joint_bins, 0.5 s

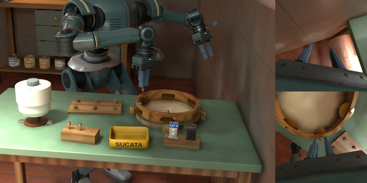R joints 81 44 -78 104 -95 98 49, 454 -185 110, 0 -2 -100, 19 -98 2, 20. L joints 47 69 -40 134 -120 94 64, 418 298 142, 47 8 -88, 19 -98 1, 55. Torso joints 259. Base. Camera 1456 -1189 612, -67 65 -35, 69 73 3

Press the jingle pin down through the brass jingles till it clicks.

128 128 128 128 128 128 128 1 128 128 128 128 128 128 128 128 128 128 128 128
